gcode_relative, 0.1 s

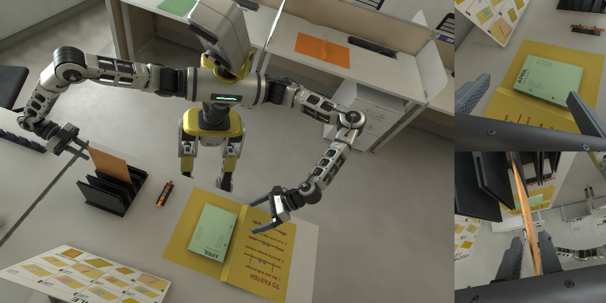R 239 -494 217, 35 84 -42, -92 39 0, 24. L 501 96 236, 11 -73 -68, -93 17 -33, 110. Base. Camera 807 -174 1064, -56 19 -80, 9 98 17

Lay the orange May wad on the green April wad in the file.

T1 G91 G1 X2.0 Y5.0 Z-2.8
